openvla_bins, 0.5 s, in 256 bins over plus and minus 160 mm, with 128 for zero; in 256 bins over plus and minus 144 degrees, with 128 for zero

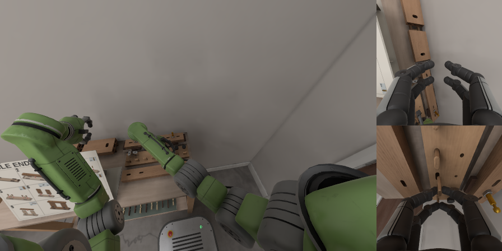R -101 152 739, 50 49 71, -19 -74 64, 2, tips 18 -8 146, 18 10 147, -18 5 145, -18 -5 145. L -435 18 524, -35 1 94, 7 -100 3, 19, tips 19 18 146, 18 -18 146, -18 -18 146, -18 18 146. Base. Camera 1587, 0 -66 -75

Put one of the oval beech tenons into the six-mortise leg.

156 54 142 134 134 124 0 128 128 128 128 128 128 128 128 128 128 128 128 128 128 128 128 128 128 39 128 128 128 128 128 128 128 128 128 128 128 128 128 128 128
